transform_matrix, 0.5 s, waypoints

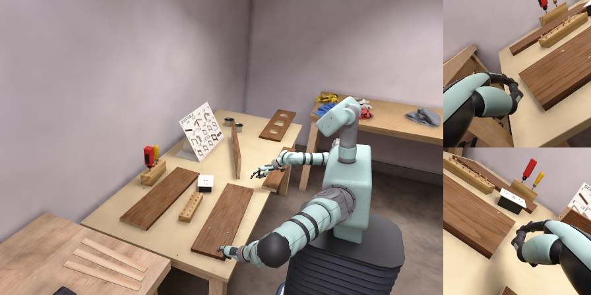R 452 -321 784, 15 30 -94, 98 6 18, 0, tips 27 65 79, 24 92 102, 5 34 54. L 411 280 781, 19 -28 -94, -98 -7 -18, 0, tips 28 -65 80, 24 -92 102, 4 -34 54. Base. Camera 128 1146 1787, 32 -82 -47, -92 -38 4
right matrix: -0.113 0.982 0.152 0.452 0.953 0.063 0.298 -0.321 0.283 0.179 -0.942 0.784; gripper: 0.000; thumb: 0.027 0.065 0.079; index: 0.024 0.092 0.102; middle: 0.005 0.034 0.054
left matrix: 0.011 -0.981 0.193 0.411 -0.957 -0.066 -0.283 0.280 0.290 -0.182 -0.940 0.781; gripper: 0.000; thumb: 0.028 -0.065 0.080; index: 0.024 -0.092 0.102; middle: 0.004 -0.034 0.054
base: 0.000 0.000 0.000

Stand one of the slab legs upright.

right matrix: -0.119 0.982 0.144 0.447 0.946 0.069 0.317 -0.327 0.301 0.174 -0.937 0.771; index: 0.024 0.093 0.102
left matrix: 0.014 -0.983 0.185 0.404 -0.951 -0.070 -0.300 0.283 0.307 -0.172 -0.936 0.769
